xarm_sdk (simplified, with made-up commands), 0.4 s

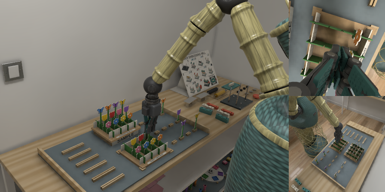R 649 -208 134, 0 0 -100, -99 17 0, 2. Base. Camera 53 749 833, 50 -75 -42, -82 -57 5
arm.set_servo_cartesian([649.2, -207.6, 134.2, -180.0, -0.1, -99.8])
arm.set_gripper_position(15)
base.move(0.0, 0.0, 0.0)

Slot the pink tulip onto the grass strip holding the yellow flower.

arm.set_servo_cartesian([649.1, -207.3, 123.7, -179.9, -0.1, -99.8])
arm.set_gripper_position(0)
base.move(-0.1, 0.0, 0.0)
